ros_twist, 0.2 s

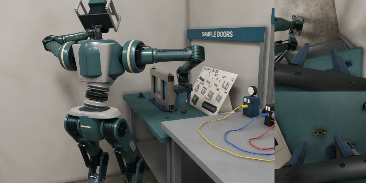R 390 -388 75, 0 0 -100, -69 72 0, 66. L 360 270 332, 0 0 -100, 98 18 0, 54. Base. Camera -1251 -831 546, 88 42 -22, 42 -91 -4

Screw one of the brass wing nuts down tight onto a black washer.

right_twist: {linear: {x: 0.000, y: 0.000, z: -0.025}, angular: {x: 0.00, y: 0.00, z: 0.00}}
right_gripper: {position: 0.066}
left_twist: {linear: {x: 0.000, y: 0.000, z: 0.000}, angular: {x: 0.00, y: 0.00, z: 0.00}}
left_gripper: {position: 0.054}
cmd_vel: {linear: {x: 0.000, y: 0.000}, angular: {z: 0.00}}
